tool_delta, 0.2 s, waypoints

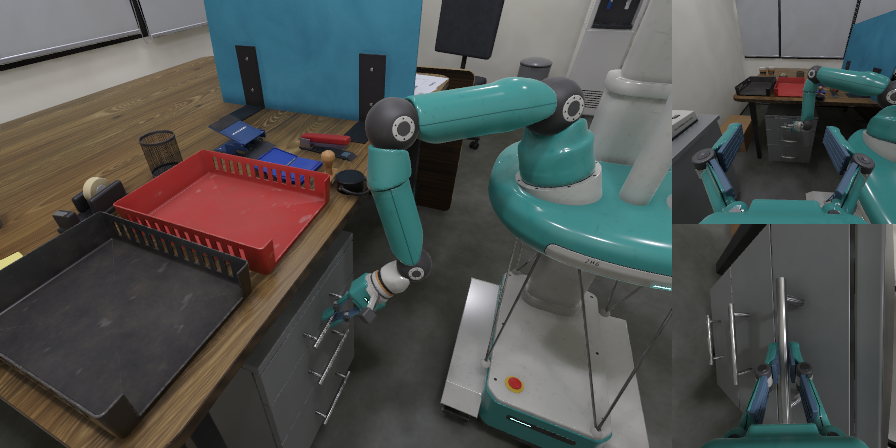R -37 671 525, -76 64 -6, -63 -72 30, 11. L 497 205 243, -92 7 37, 38 3 93, 96. Camera 1184, -2 61 79, 100 4 0

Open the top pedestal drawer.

R503495494500500500489 L500500500
